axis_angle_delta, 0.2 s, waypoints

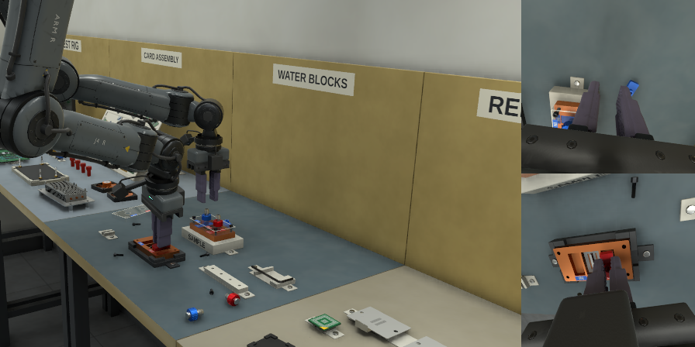R 287 -19 47, 9 19 -98, 0 -98 -19, 10. L 487 113 78, 0 0 -100, 100 -6 0, 24. Base. Camera -278 -1084 505, 59 76 -25, 79 -61 3

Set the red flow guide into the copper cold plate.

right position: -0.1 -0.1 -0.2; rotation: -0.88 0.47 0.01 1.8; gripper: 0.0
left position: 0.0 0.0 0.0
base: 0.0 0.0 0.0
